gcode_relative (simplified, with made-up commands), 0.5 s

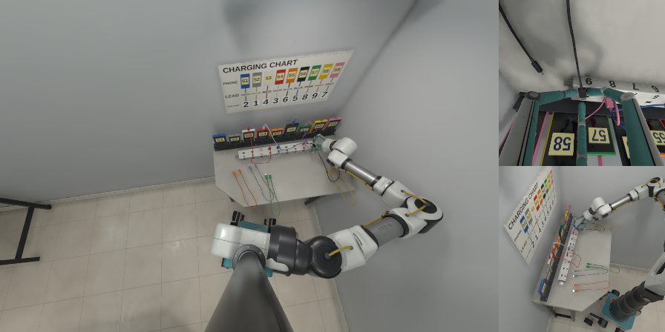R 647 -285 48, 46 26 -85, -5 96 26, 25, tips 0 -18 199, 16 10 199, -17 10 200. Base. Camera 36 1 1078, 35 8 -93, 20 -98 -1

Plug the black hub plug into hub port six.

G91 G1 X-12.5 Y-6.6 Z4.2 A3.4 B-6.0 C-0.1 S31.2
M100 (thumb) 0.0 -1.2 1.0
M100 (index) 1.5 -0.5 0.6
